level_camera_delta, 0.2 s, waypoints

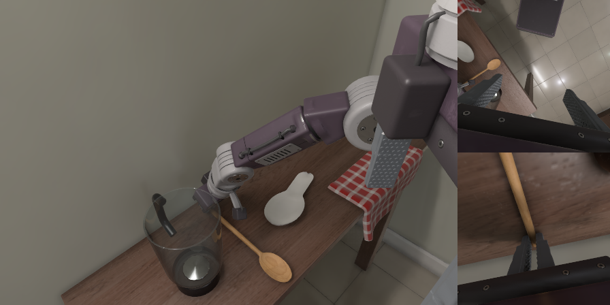R -99 617 528, -31 88 36, -75 0 -66, 11. L 123 206 142, 0 100 0, -6 0 -100, 110. Camera 635, -5 64 77, 100 7 0

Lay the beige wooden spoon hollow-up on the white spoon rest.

R502484500500501500489 L500500500500500500500
